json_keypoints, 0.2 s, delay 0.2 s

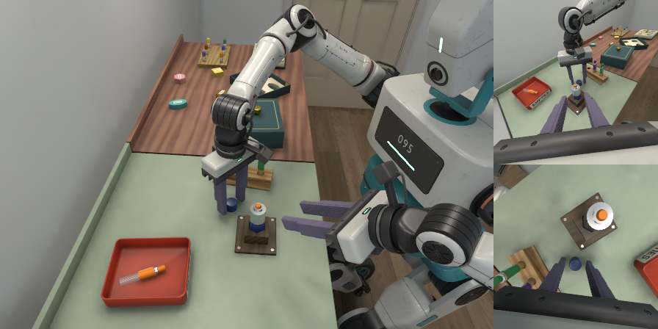R 514 -81 22, 0 0 -100, 87 50 0, 50. L 430 98 158, 40 -71 -57, -87 -49 0, 42. Base. Camera 646 463 654, -22 -71 -67, -96 27 3
{"right": {"points": [513.8, -80.9, 141.9, 483.4, -98.5, 21.9, 544.2, -63.5, 21.9]}, "left": {"points": [381.4, 183.9, 227.1, 402.9, 83.1, 158.3, 456.9, 113.7, 158.3]}, "base": [0.0, 0.0, 0.000]}

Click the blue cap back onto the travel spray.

{"right": {"points": [513.8, -81.1, 136.6, 499.0, -89.6, 16.6, 528.7, -72.6, 16.6]}, "left": {"points": [381.4, 183.9, 227.2, 402.8, 83.1, 158.4, 456.8, 113.7, 158.4]}}
